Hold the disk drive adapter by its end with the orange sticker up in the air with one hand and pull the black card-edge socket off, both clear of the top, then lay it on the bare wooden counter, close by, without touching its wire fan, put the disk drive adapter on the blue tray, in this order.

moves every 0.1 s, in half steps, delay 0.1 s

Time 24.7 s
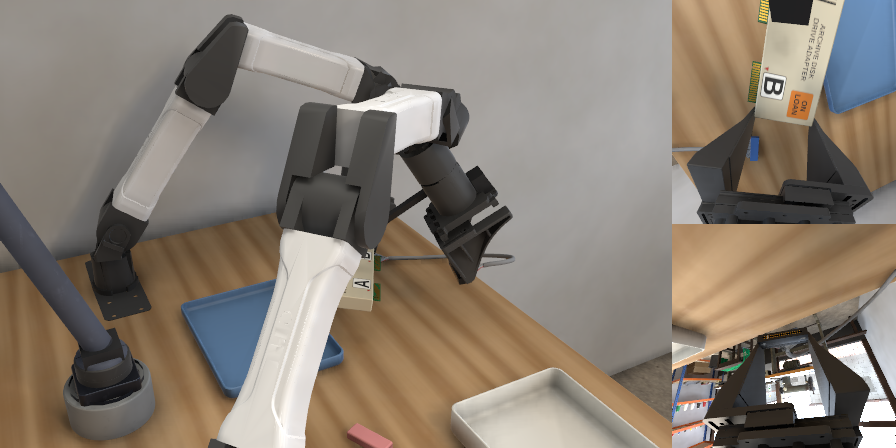C526 R544622468554583511482499598057 L505625487489591460401489502069

R483568506499498519500 L474482461495470481500
R479586505496498524500 L446478448495460479500
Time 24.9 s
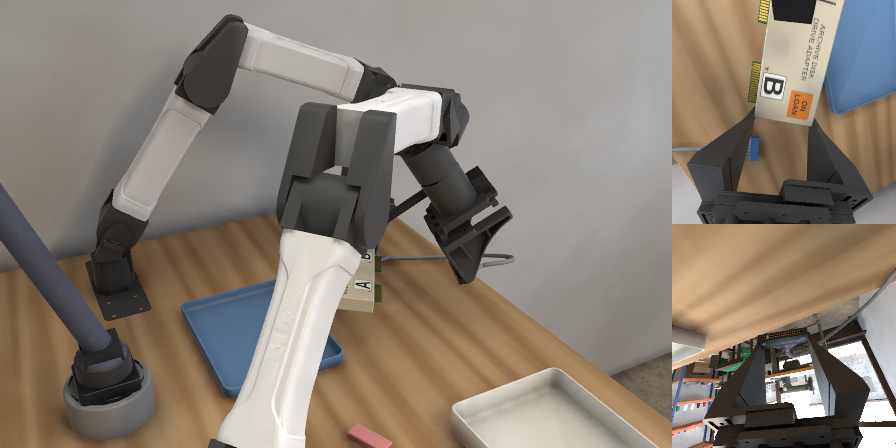C526 R543623468553584511482498598057 L503627486491591461401490499069

R478604503494496526500 L422474437494452477500
R478612501492496527500 L405478427494448477500
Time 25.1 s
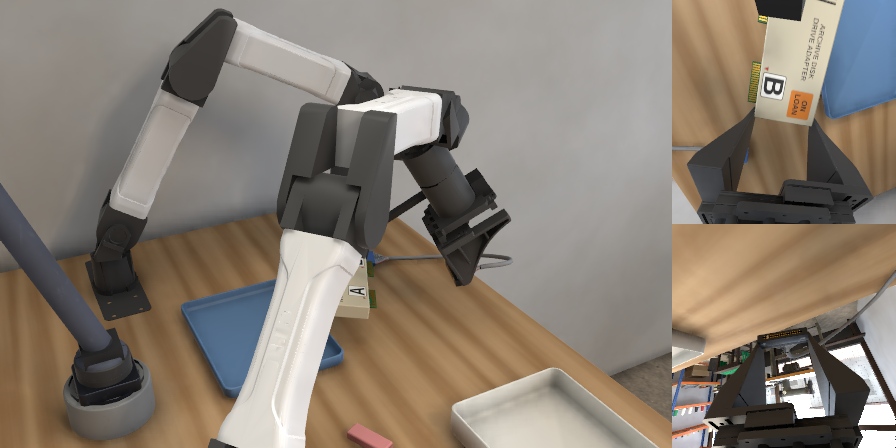C526 R542627469549586511481498598057 L497626484496592461401492491069

R482606501493496522500 L395488427495446479500
R489592499496498517500 L392498432496448483500
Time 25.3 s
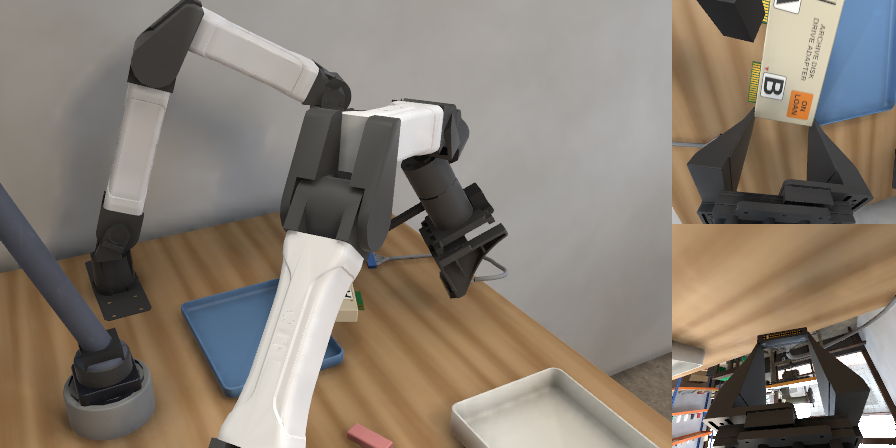C526 R541632468545589510480499598057 L490626481501593462402494484069

R496576499 L403506442496452484500
R500562498498500509500 L416510451497456486500
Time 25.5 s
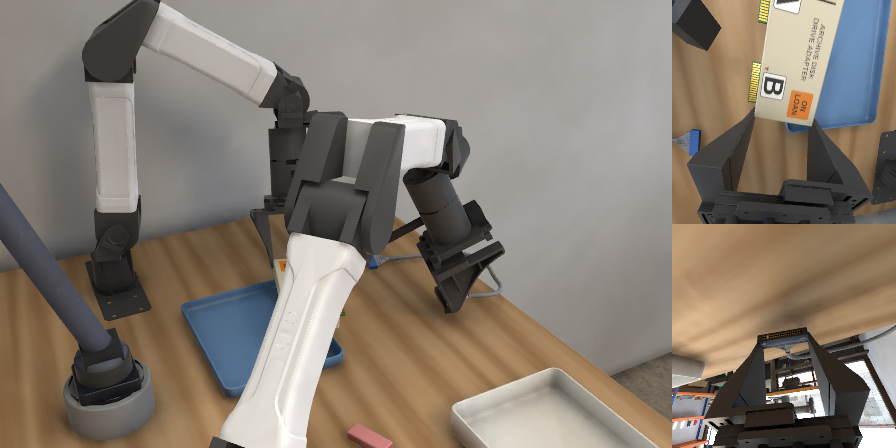C526 R540637468542590509480500598057 L480627476507593463403497474069

R501548498 L436512460497466488500
R501540498497500505513 L453514469499474488500
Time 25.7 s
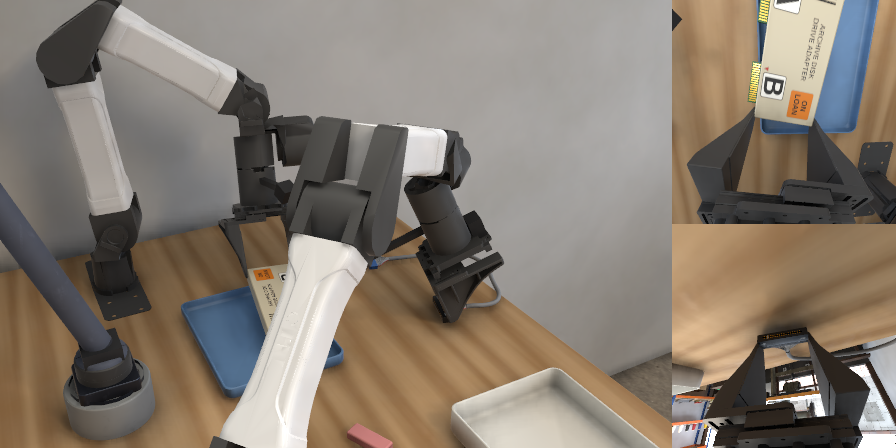C526 R539640468541591509479500598057 L472628473511593464406498466069

L469510477
L482506484
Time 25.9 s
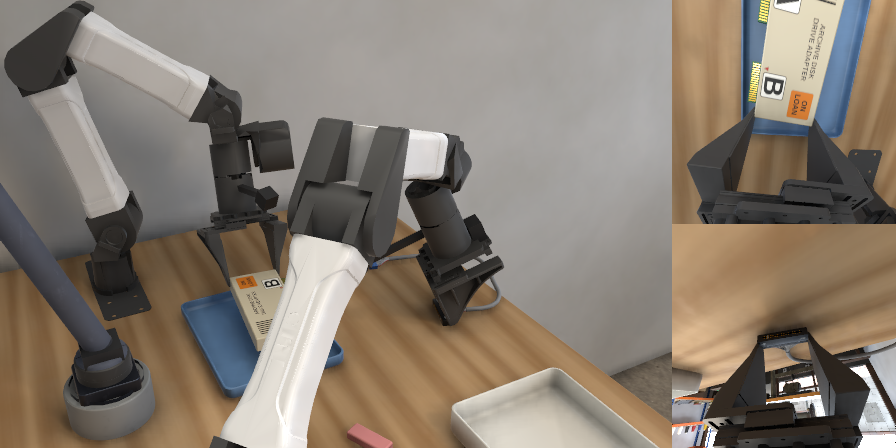C526 R540640468541591508479500598070 L468629471514593465408499462069

L495500489498494490500
L504496493
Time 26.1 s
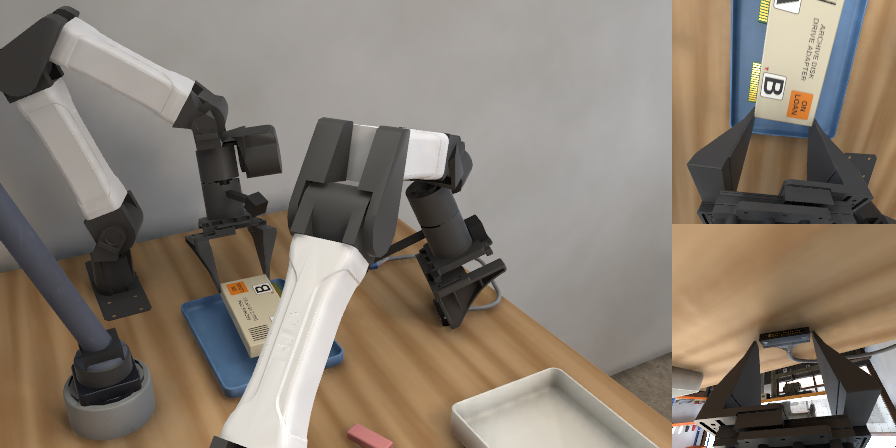C526 R540640468541591508479500598070 L465630470515593466409500459069

hold
hold
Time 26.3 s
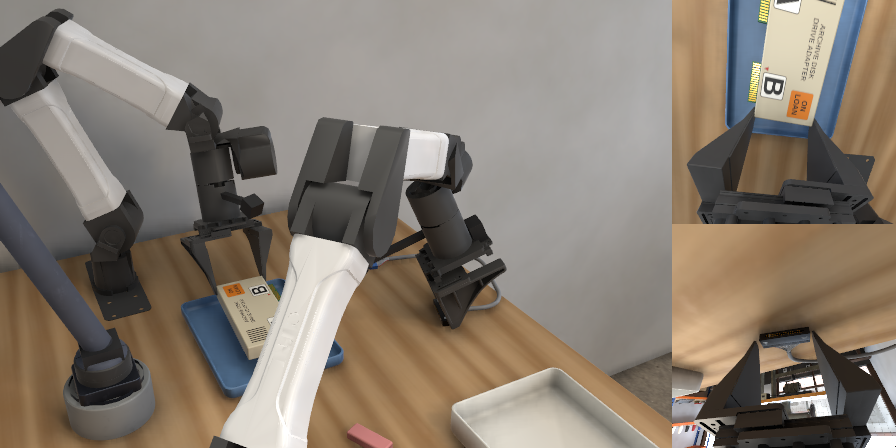C526 R540640468541591508479500598070 L465630470516593466409500459069

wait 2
R500494498500500502500 L512500489494500493500
R499456494 L513508486492500492500
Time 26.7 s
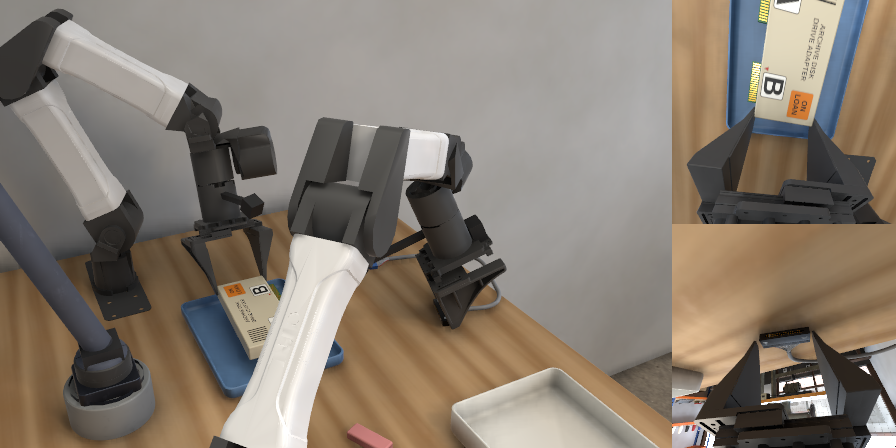C526 R540640468541591508479500598070 L465630470516593466409500459069

R498426484502498501500 L515518484490500492500
R499402471 L514528482
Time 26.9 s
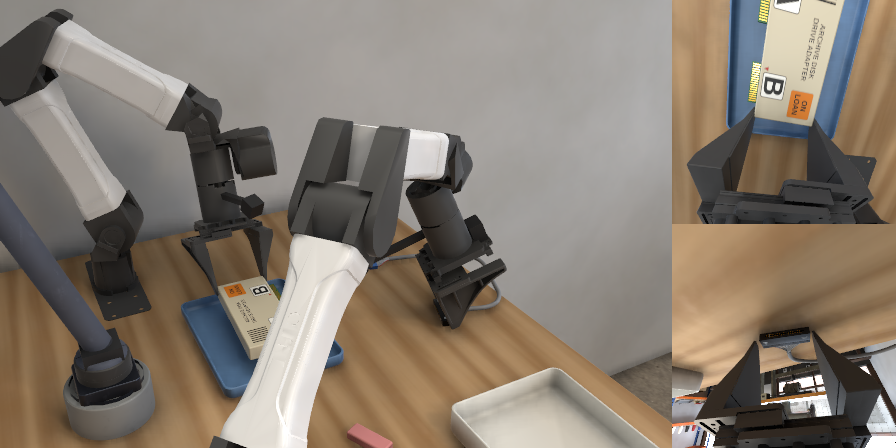C526 R539640467540591508479501598070 L465632470517593466409501458069

R495390446502496501500 L512532483
R490384418502496501500 L510530483488502495500
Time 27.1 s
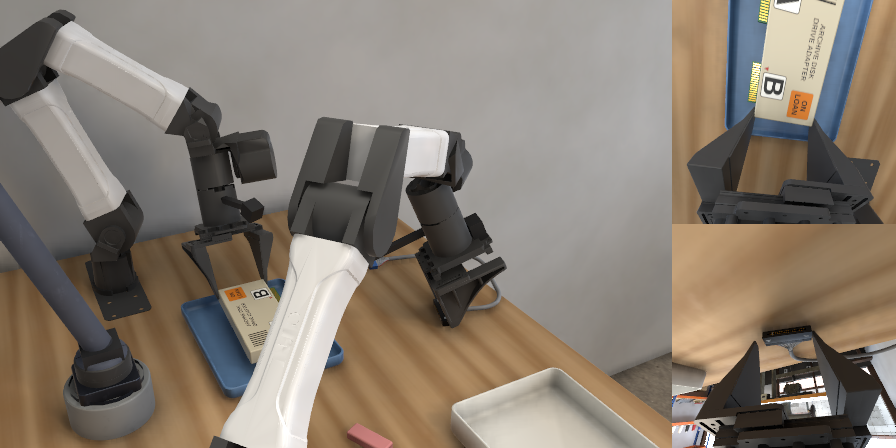C526 R539637466540592507479502598070 L465634469516593466409500458069

R491386399 L508520483488502495500
R488406387499498502500 L508510483488500495510
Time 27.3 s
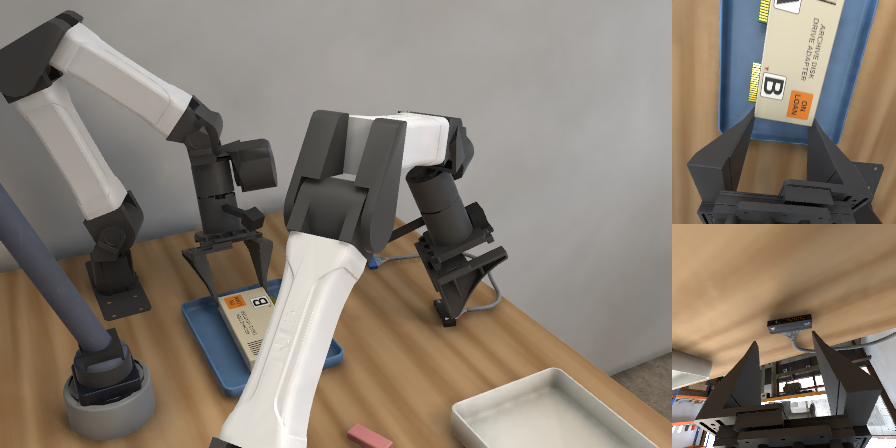C526 R539629463540591509479499598070 L465637469515593466409500458069

R490434403 L507502486
R493458430 L503502489493500498500
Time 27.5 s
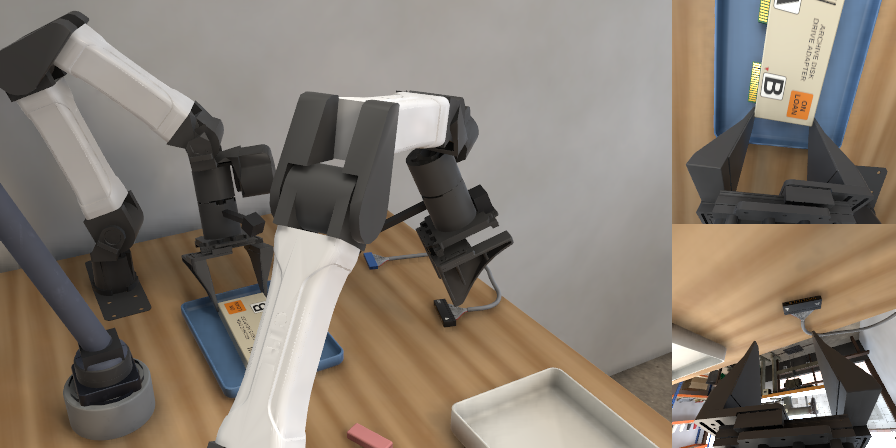C526 R538622455541591510479499598070 L465637468516592464409500459075

R493476454497498503500
L499504494496500501500
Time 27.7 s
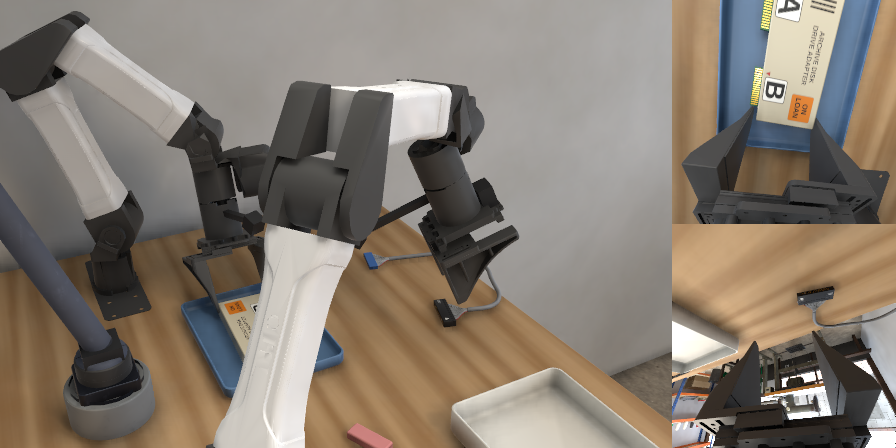C526 R539619450541591509479500598070 L466637468517591463409501459075

hold
hold
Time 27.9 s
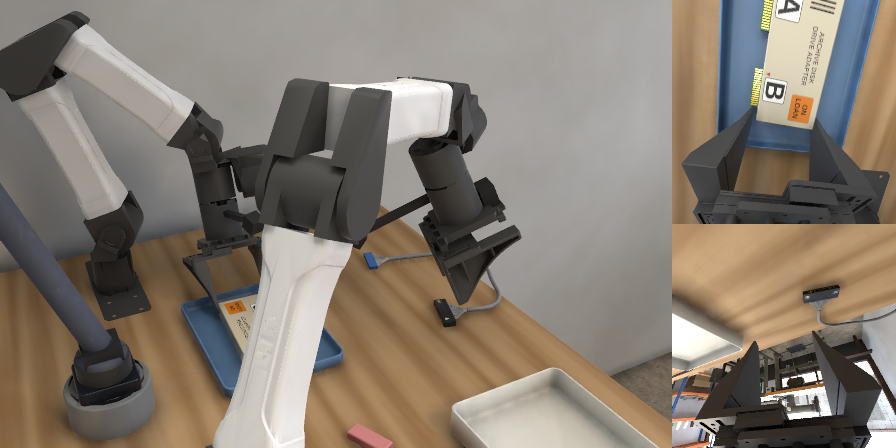C526 R538619450540591508479500598070 L466637468517591463409501459075

L496488499498500500500
L493472504500502502500
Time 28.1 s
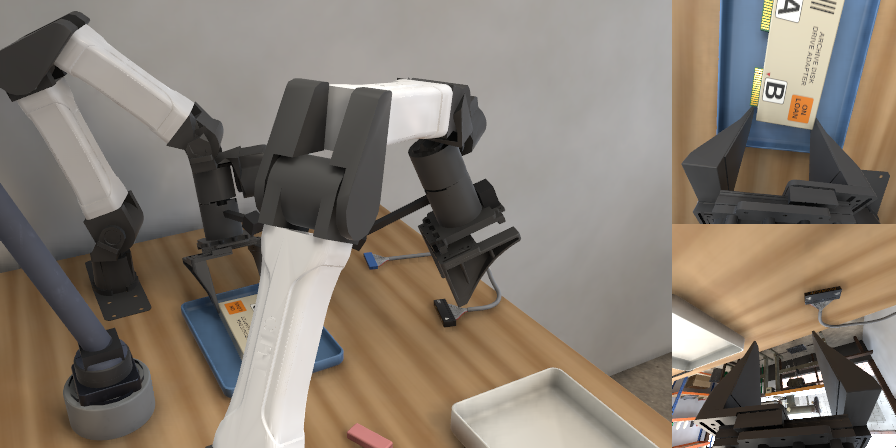C526 R538619449540591508479501598070 L466637468517591463409501459075

L489454505499502502500
L485432506497504505500
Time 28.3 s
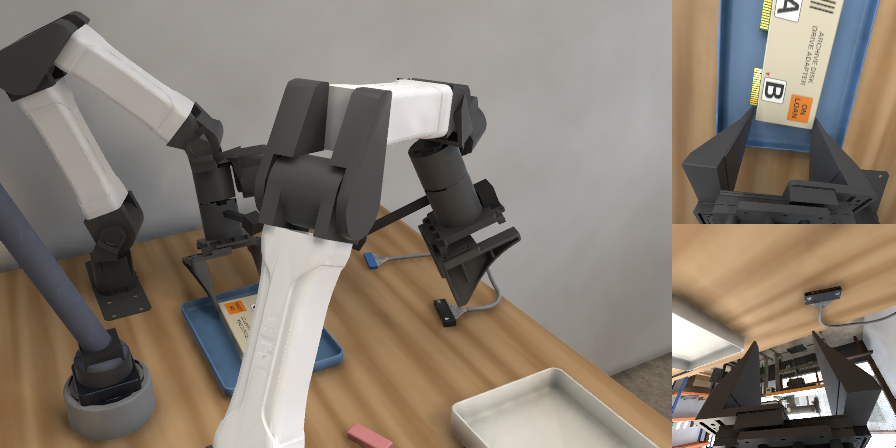C526 R538619449540591508479501598070 L465636468516592463409499459075

L496408509
L503396512
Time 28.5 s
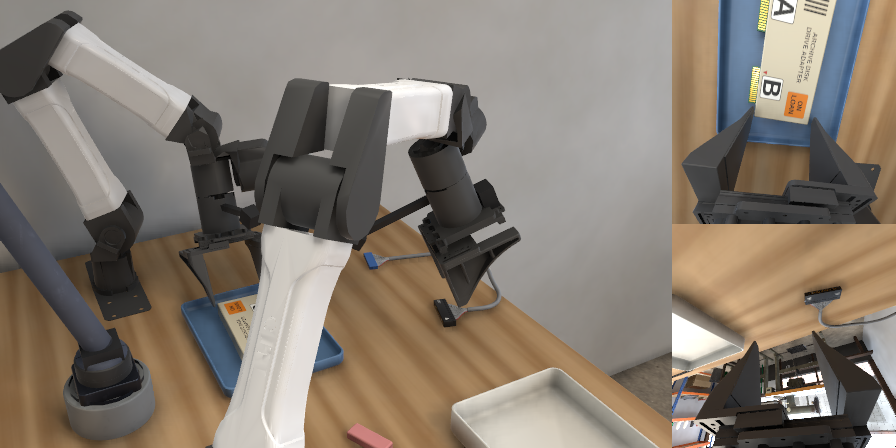C526 R538619449540591508479501598070 L466630470517592463409500459075

L512394514
L518402514495502503500
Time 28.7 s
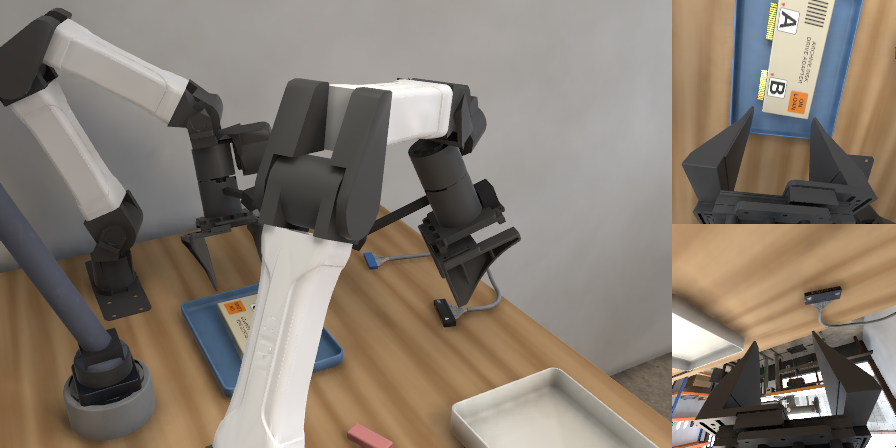C526 R538619449540591508479501598070 L467625470517591463409501459075

L522418515494502501500
L523440511496500501500
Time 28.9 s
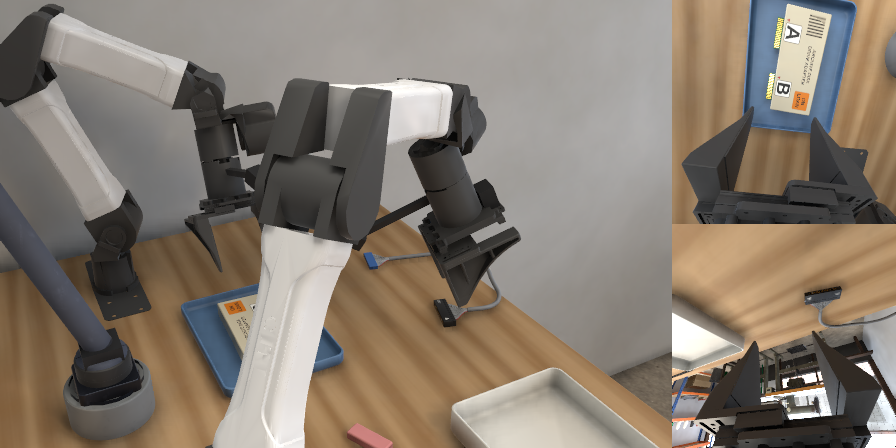C526 R538619449540591508479501598070 L470617472519591463409502459075

L514464507
L507478502
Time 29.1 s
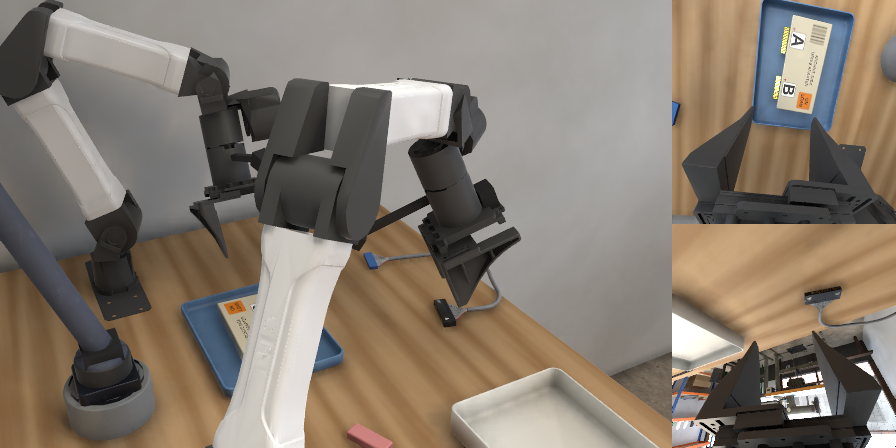C526 R538619449540591508479501598070 L471615473518591463409502458075

hold
hold
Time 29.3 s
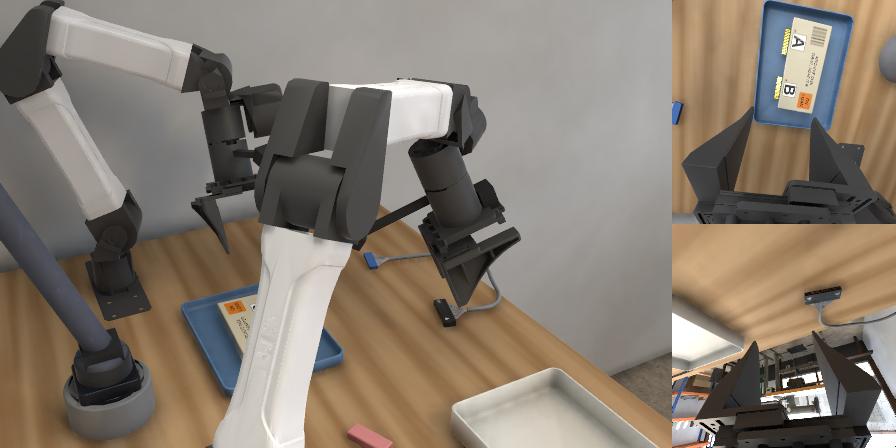C526 R538619449540591508479501598070 L471615473518591463409501458075

hold
L504490499
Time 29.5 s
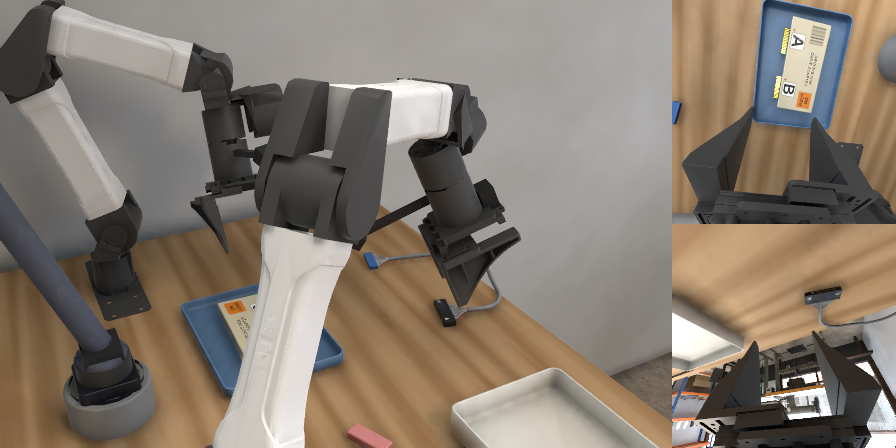C526 R538619449540591508479501598070 L471615473517591463409500458075

hold
hold
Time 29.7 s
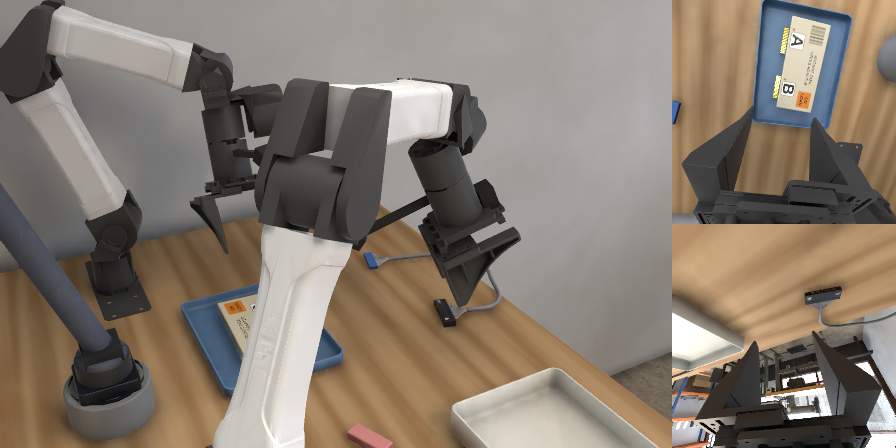C526 R538619449540591508479501598070 L471615473517591463409500458075

hold
hold
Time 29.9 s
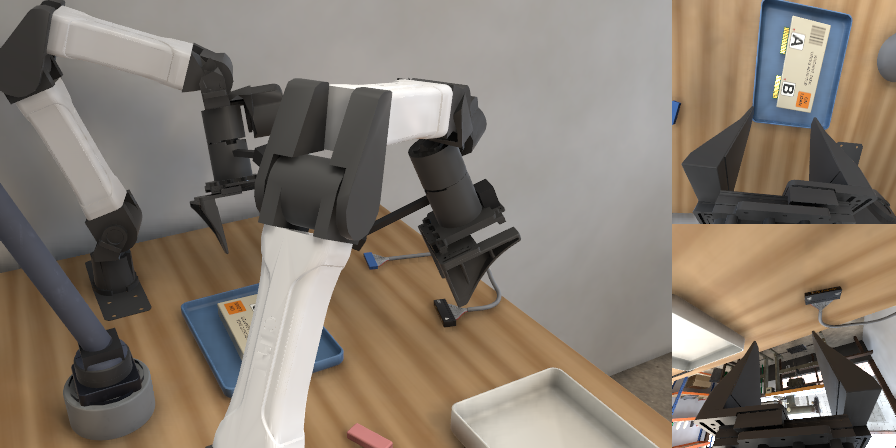C526 R538619449540591508479501598070 L471615473517591463409500458075

hold
hold
